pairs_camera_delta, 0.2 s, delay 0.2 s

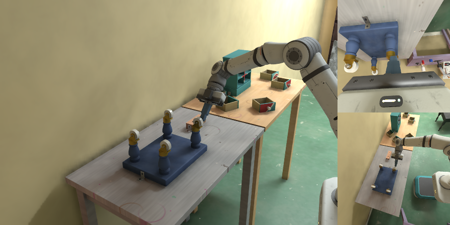R 143 22 1274, -38 90 -20, 80 22 -55, 0. Camera 710, -4 -91 -42

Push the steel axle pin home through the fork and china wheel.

position x=+13 y=-28 z=+8 rotation rx=+2.0 ry=+0.6 rz=-1.5 grip=+40
